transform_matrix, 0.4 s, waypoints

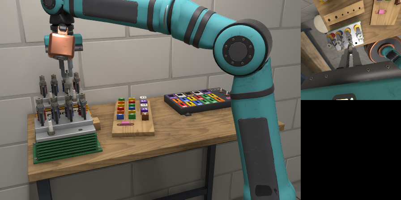R 621 384 271, 0 0 -100, -22 -97 0, 12. Base. Camera -335 613 531, 82 -46 -35, -49 -87 0
matrix: 0.974 -0.225 0.002 0.621 -0.225 -0.974 0.002 0.384 0.001 -0.002 -1.000 0.271; gripper: 0.012
base: 0.000 0.000 0.000

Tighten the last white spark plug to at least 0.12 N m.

matrix: 0.938 0.347 -0.004 0.570 0.347 -0.938 0.003 0.371 -0.002 -0.004 -1.000 0.211; gripper: 0.000
